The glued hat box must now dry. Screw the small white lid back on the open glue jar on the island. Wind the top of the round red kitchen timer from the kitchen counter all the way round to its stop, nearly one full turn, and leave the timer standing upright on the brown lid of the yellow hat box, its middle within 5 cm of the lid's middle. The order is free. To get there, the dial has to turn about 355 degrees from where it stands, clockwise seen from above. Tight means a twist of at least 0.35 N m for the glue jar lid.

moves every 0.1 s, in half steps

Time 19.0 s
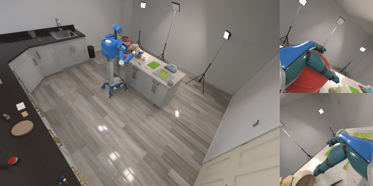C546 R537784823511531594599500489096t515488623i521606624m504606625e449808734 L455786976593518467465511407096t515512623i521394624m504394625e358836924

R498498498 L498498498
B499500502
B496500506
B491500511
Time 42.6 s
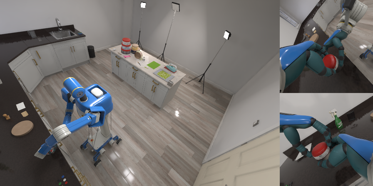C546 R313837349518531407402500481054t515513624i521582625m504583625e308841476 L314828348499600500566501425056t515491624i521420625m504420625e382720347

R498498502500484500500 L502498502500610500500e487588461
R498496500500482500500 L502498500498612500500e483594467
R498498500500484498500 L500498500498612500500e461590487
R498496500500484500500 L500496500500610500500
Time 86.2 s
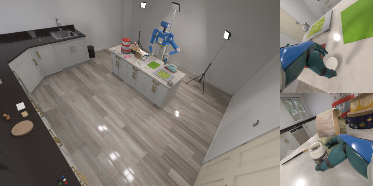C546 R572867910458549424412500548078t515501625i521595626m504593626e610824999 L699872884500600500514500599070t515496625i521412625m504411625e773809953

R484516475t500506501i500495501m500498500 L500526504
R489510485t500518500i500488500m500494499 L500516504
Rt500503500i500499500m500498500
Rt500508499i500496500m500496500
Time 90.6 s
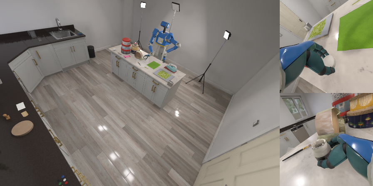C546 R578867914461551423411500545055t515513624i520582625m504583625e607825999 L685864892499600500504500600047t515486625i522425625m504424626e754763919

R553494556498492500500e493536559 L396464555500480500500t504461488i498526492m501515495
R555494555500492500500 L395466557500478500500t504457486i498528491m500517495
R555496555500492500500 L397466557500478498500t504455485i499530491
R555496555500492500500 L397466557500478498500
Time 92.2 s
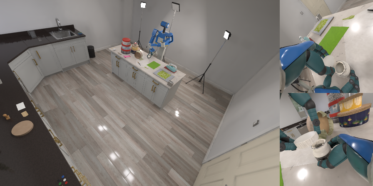C546 R602870937469550419407501536055t515513624i520582625m504583625e609838999 L605847933501600500448500586046t515486625i521425625m503425625e666773924

L464510523500494502500
Rm500483497 L483504512
Lt503456485i499528491m502516495
Lt502463490i499523494m502513496
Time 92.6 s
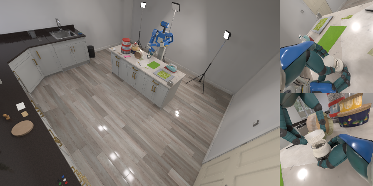C546 R602870937469550419407501536055t515513624i520582625m504583625e609838999 L601848935500600501447499585046t515486625i521425625m504424625e661775928

Lt502467492i499521495m501512497
hold
hold
hold
R502496502 L504498500
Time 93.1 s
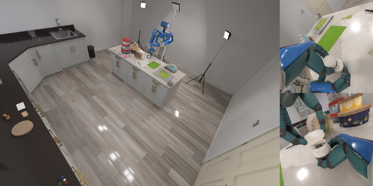C546 R602870937469550419407501536055t515513624i520582625m504583625e609838999 L601848935500600501447499585047t514486625i520425625m504424626e661775928

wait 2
L502496502
R502496502
hold
L500498502
R502496502 L500504502498500500500
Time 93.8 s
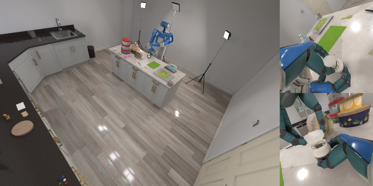C546 R602870937469550419407501536055t515513624i520582625m504583625e609838999 L601848935500600501447499585047t514486625i520425625m504424626e662775928

L500510504
L500518504
L500522502
L500522502
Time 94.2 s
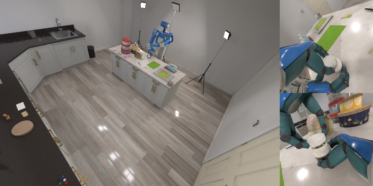C546 R602870937469550419407501536055t515513624i520582625m504583625e609838999 L601852935500600500447500585047t514486625i520425625m504424626e661777929

L500518502
L500514504
L502508504498518500500
L500502504498560500500t503465491i500523494m501513496e520480478
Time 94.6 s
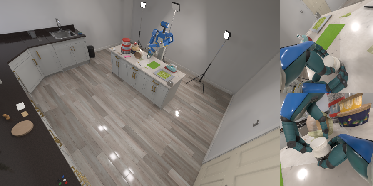C546 R602870937469550419407501536055t515513624i520582625m504583625e609838999 L601855935500600499450500587047t515486625i520425625m504424626e661779930

L500500504500598500500t503461488i500525492m501515495
L500500504500616500500t504457486i499528491m501516495e548450454
R504496500500498500500 L503500506500620498500t504455485i499529491m501517495
L503500506500620498500e558446457
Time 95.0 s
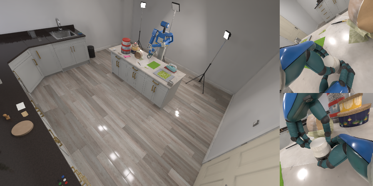C546 R602870937469550419407501536055t515513624i520582625m504583625e609838999 L600856936500600499520501598046t514486625i521426625m504425625e669770922

L503500508502620500500
L503500508502620500500
L503500508500622500500e564454470
L505500506500622500500e539444485
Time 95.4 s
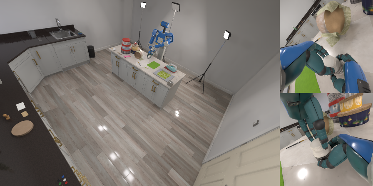C546 R602870937470550419406501535055t515513624i520582625m504583625e609838999 L601856937500600499585500553046t513486625i522426625m505424625e682761914

R500496502 L505500506502620500500
L505502506502614498500
L503502506502610500500t507455484
L500500504502612500500
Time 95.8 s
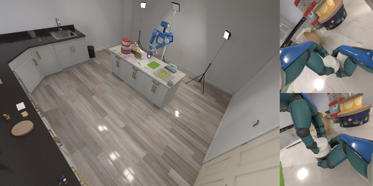C546 R603870937470550419406500535055t515513624i520582625m504583625e609838999 L602856937500600499597500476046t513486624i522426625m505424625e677746918

L500498502500618500500e407474562
Rt503544486i501469493 L502498504500620498500e441528533
L506500501500620498500e470566507
L508500499500620498500e476586502
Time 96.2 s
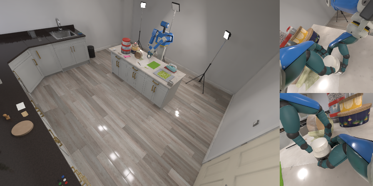C546 R602870937470550419406501535055t514513624i522582625m504583625e609838999 L602856937499600499549500413046t516487624i522426625m505425625e665747925

L508500495500620498500e463590517
L506500495500618496500e443582539
Re498500498 L502500498498620498500e439578556
L498500500498620498500
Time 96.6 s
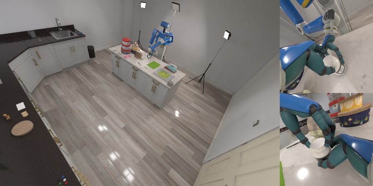C546 R603870937470550419406501535055t514513624i522582625m504584626e609838999 L603856936499600500470500405046t516486624i522426625m505425625e656762931

Rt505545486 L498500500498618498500e447558565
L500500500498620498500
L500500500500620498500
L498500500498622498500e468496543
